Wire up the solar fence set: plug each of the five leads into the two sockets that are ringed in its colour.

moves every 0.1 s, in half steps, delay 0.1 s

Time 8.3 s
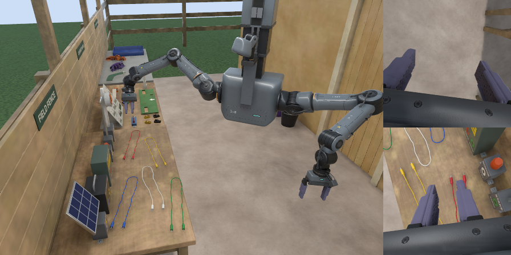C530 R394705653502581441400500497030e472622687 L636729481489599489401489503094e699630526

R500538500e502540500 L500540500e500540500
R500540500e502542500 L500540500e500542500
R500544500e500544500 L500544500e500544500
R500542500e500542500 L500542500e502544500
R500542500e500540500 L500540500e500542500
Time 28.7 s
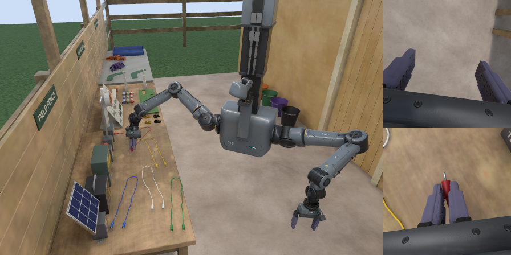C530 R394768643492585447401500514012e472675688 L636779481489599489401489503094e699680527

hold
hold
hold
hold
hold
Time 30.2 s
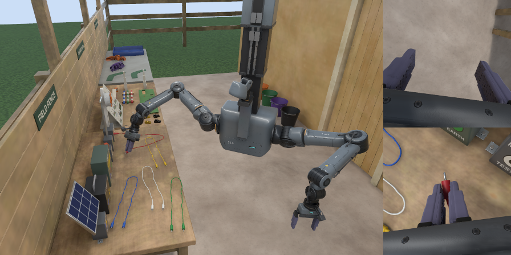C530 R391758620468584456420501560012e473677691 L636779481489599489401489503094e699680527

R502498450500536500500
R502500450500536500500
R504502450500536500500
R504506452500538500500e460520473
R502508452498538500500
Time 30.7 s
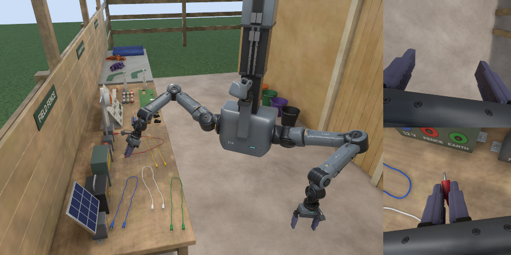C530 R392758606455584470445501584012e465680685 L636779481489599489401489503094e699680527

R496510451498536500500
R490514452500536498500
R482518452500536498500
R469524452500530500500
R459530457500520500500
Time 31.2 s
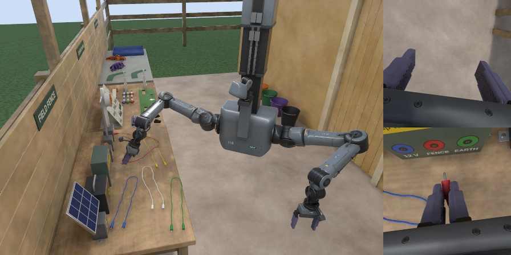C530 R388763592449584485475502597012e450690670 L636779481489599489401489503094e699680527

R462528471500510500500
R470520485
R483510493
hold
hold
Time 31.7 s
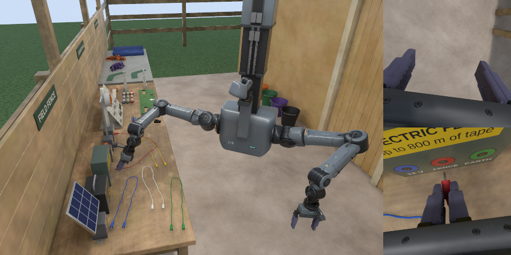C530 R381767587448584488480502598012e446696663 L636779481489599489401489503094e699680527

hold
R488500498
R478500498
R474498496500502502500
R476496496
R478494496499500504500
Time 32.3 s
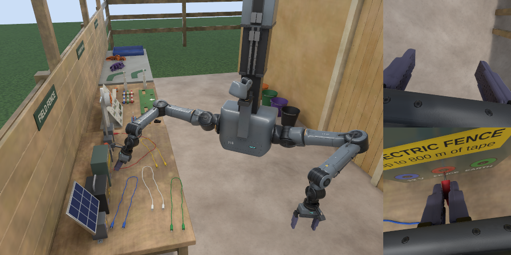C530 R377767587447584488480502598012e445698661 L636779481489599489401489503094e699680527

R476492498499500506500
R470490497
R466488496499502506500
R468488497
hold
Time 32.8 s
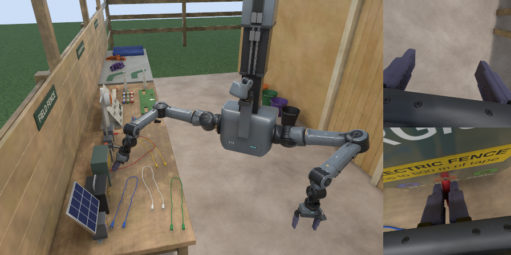C530 R374767586447584488480501598012e444699659 L637778481489599489401490503094e699680527

hold
hold
R484490499497502504500
R490494500498500502500
R498498500500500500500
R504502501
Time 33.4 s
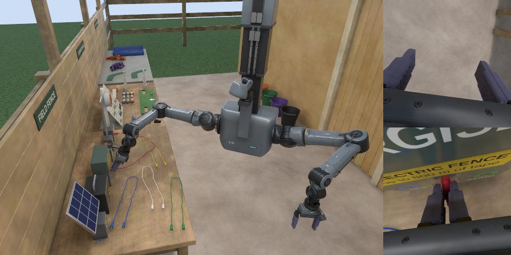C530 R374767586448584487480502598012e444699659 L636778481489599489401489503094e699680527

R504502501500500498500
hold
hold
R504504501502500498516
hold
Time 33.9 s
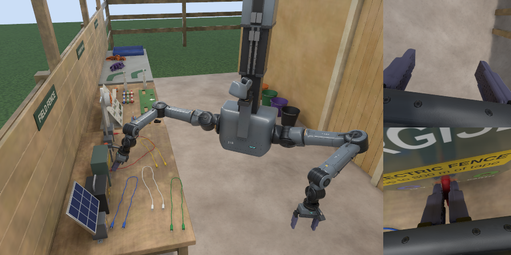C530 R374767586448584488480502598012e444699659 L636779481489599489401489503094e699680527

R504504501500500498500
hold
R504502501
hold
R502496500
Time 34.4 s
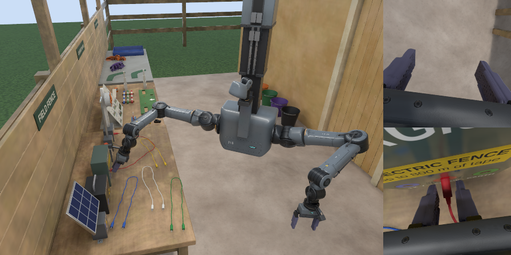C530 R375768586448585488480501598028e444699659 L636779481489599489401489503094e699680527

R512484502
R524468504
R538452500500498500500
R554444493500492500500
R563454474500482500500
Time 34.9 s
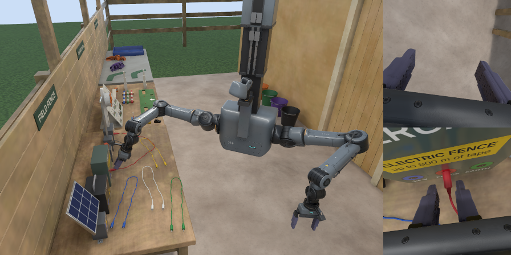C530 R381759586448585487479502598028e446695663 L636779481489599489401489503094e699680527

R568472455500472500500
R560488447500464500500
R549500447500462500500
R543504448500462500500e497510495
R543504450500462500500
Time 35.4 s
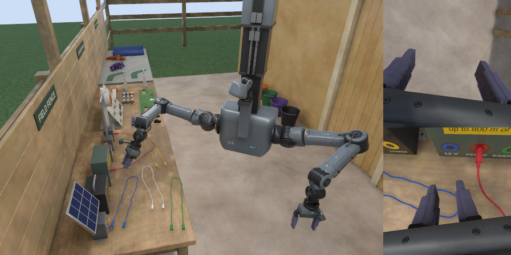C530 R398754574454584473451501587028e446695664 L636779481489599489401489503094e699680527

R543504450500462500500
R543506450500462500500
R543504450500464500500
R545504451500464500500
R545504451500462500500
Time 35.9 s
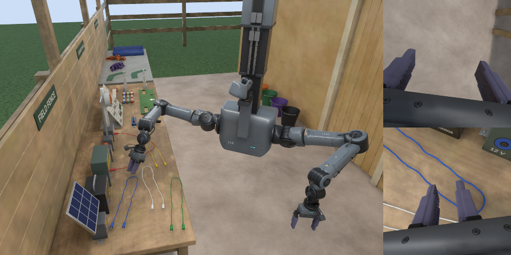C530 R410755561466584459423501564028e445697661 L636779481489599489401489503094e699680527

R543504450500462500500
R542504452500462500500
R542506452500462500500
R542508452498464500500
R545510451498464500500
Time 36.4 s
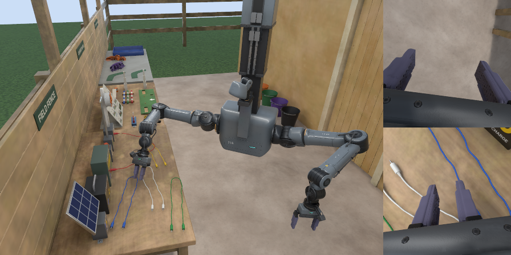C530 R422757547483584449405500532028e442702655 L636779481489599489401489503094e699680527

R545514451500462500500
R547516451500464500500
R554522446500468500500
R556530444500472502500
R546528455500482500500
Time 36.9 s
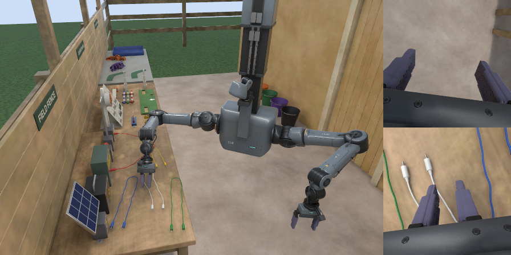C530 R436762533500584446400500499028e439711642 L636779481489599489401489503094e699680527

R531522471498492500500
R516512488
R504504499500500500500
hold
hold
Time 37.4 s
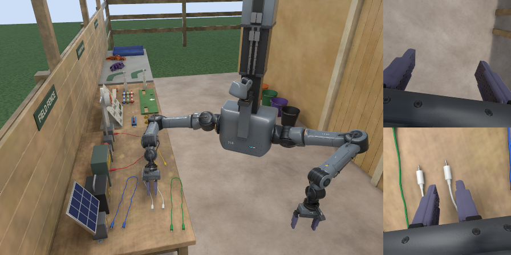C530 R442766528504584446400500493028e439713639 L636779481489599489401489503094e699680527

R500510490
R501522480
R503534470
R502542466
R501540472
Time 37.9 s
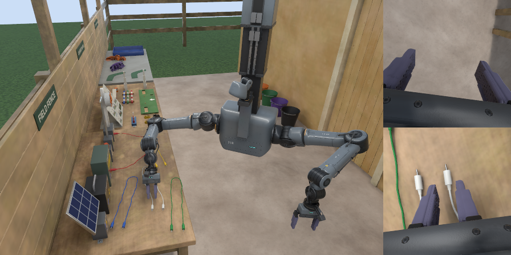C530 R442771523504584446400500493028e439718633 L636779481489599489401489503094e699680527

R499532480
R500526488
R501520494
R500512498
hold
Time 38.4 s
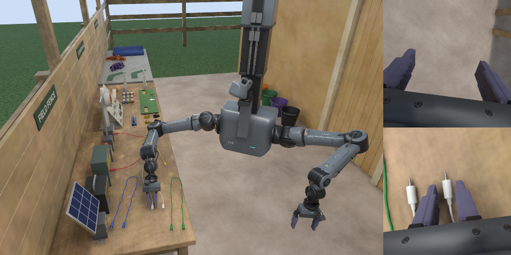C530 R443779519504584446400500493028e439721630 L636779481489599489401489503094e699680527

hold
R500498500500500500472
hold
hold
hold
hold
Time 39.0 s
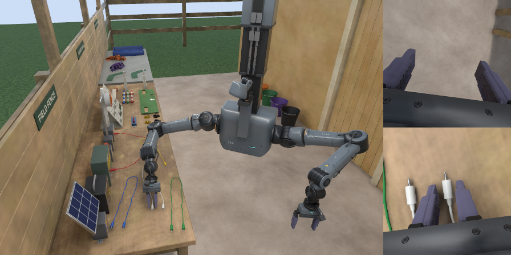C530 R443779518504584446400500493020e439721630 L636779481489599489401489503094e699680527

hold
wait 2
R498498500
R498482502500502500500
R497464504500504500500
R496456510500512500500
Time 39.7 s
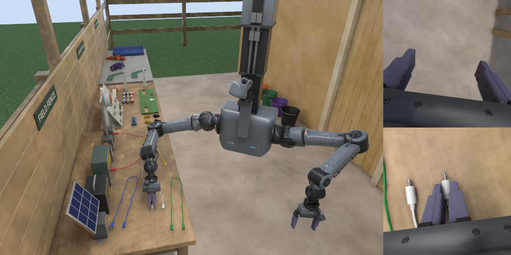C530 R442776519503584446400500494012e439720630 L636779481489599489401489503094e699680527

R493456515500522500500
R493468519500520500500
R493478517500514500500
R494488509
hold
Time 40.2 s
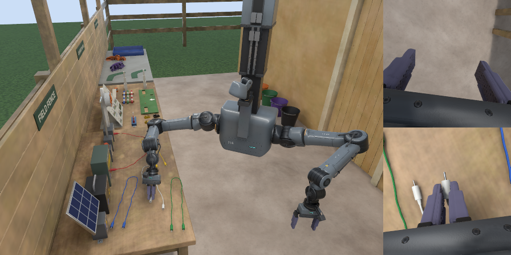C530 R440767523495584446400500509012e438717633 L636779481489599489401489503094e699680527

R500500500
R502500500
R500498502
R494484513
R486466526500502500500
R472448544502508500500
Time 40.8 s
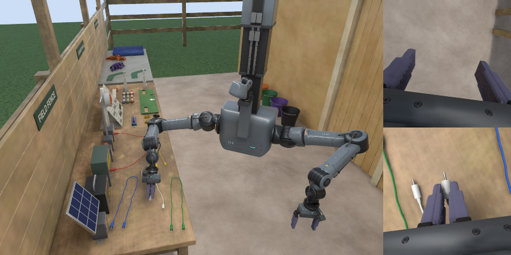C530 R440765525495584446400500509012e438714636 L636779481489599489401489503094e699680527

R464436559502514500500
R459438574500520500500
R455448586500526500500
R454468594502532502500
R453488600502536502500
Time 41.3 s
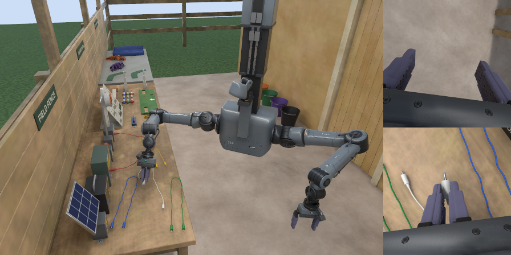C530 R428749544484584448404499528012e442701654 L636779481489599489401489503094e699680527

R453500602500536502500e541450582
R452506604500536502500e546456577
R452508604502538500500
R452510604502538500500
R450510603502536502500
